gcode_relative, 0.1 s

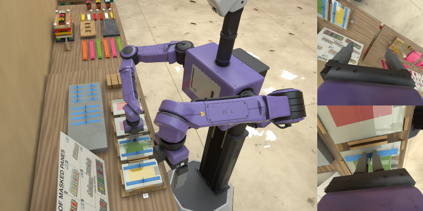R 424 -131 17, 0 0 -100, -96 28 0, 17. L 520 334 424, 0 0 -100, 0 100 0, 94. Base. Camera 765 673 1054, -38 -63 -68, -87 49 2

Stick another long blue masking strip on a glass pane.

T1 G91 G1 X-0.1 Y0.4 Z0.8
